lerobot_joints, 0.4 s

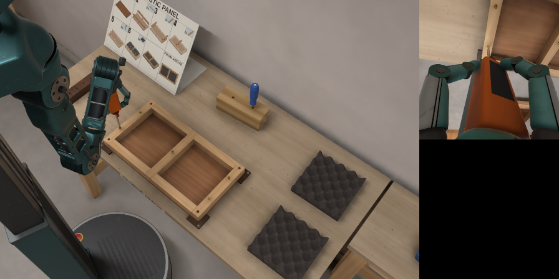R joints -38 -4 140 31 -108 144, 254 197 192, 1 -3 -100, 2 -100 3, 39, tips 0 -24 150, 25 14 152, -27 15 152. Torso joints 830. Base. Camera 101 -745 1351, 26 48 -84, 87 -48 0
{"j1.pos": -37.8, "j2.pos": -4.1, "j3.pos": 140.0, "j4.pos": 30.9, "j5.pos": -107.7, "j6.pos": 143.5, "grip.pos": 26, "thumb_x.pos": 0.0, "thumb_y.pos": -23.8, "thumb_z.pos": 150.4, "index_x.pos": 24.9, "index_y.pos": 14.4, "index_z.pos": 151.8, "middle_x.pos": -26.8, "middle_y.pos": 15.5, "middle_z.pos": 151.7, "t1.pos": 829.7, "forward.pos": 0.0, "left.pos": 0.0, "turn_left.pos": 0.0}

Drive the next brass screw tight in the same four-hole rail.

{"j1.pos": -37.7, "j2.pos": -4.9, "j3.pos": 139.0, "j4.pos": 30.7, "j5.pos": -106.0, "j6.pos": 142.5, "grip.pos": 16, "thumb_x.pos": 0.0, "thumb_y.pos": 1.7, "thumb_z.pos": 136.7, "index_x.pos": -12.2, "index_y.pos": -6.7, "index_z.pos": 127.6, "middle_x.pos": 10.1, "middle_y.pos": -5.5, "middle_z.pos": 127.7, "t1.pos": 829.8, "forward.pos": 0.0, "left.pos": 0.0, "turn_left.pos": 0.0}
